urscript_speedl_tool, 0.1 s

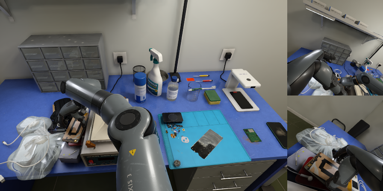R -307 582 469, 0 100 -4, -100 0 7, 70, tips 17 3 124, 27 89 125, 6 90 125, -13 40 67. L -480 267 367, 80 54 27, 35 -5 -93, 96, tips 17 13 122, 29 -106 124, 6 -107 125, -18 -107 121. Camera 659, 0 66 75, 100 -1 0

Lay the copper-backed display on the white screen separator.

speedl(in_tool([-0.001, -0.001, 0.005, 0.00, 0.00, 0.00]), a=5) # right
rq_move(69) # right
set_thumb([0.000, 0.000, 0.000]) # right
set_index([0.000, 0.000, 0.000]) # right
set_middle([0.000, 0.000, 0.000]) # right
set_ring([0.000, 0.000, 0.000]) # right
speedl(in_tool([0.000, 0.000, 0.000, 0.00, 0.00, 0.00]), a=5) # left
rq_move(0) # left
set_thumb([0.000, 0.000, 0.000]) # left
set_index([0.000, 0.000, 0.000]) # left
set_middle([0.000, 0.000, 0.000]) # left
set_ring([0.000, 0.000, 0.000]) # left
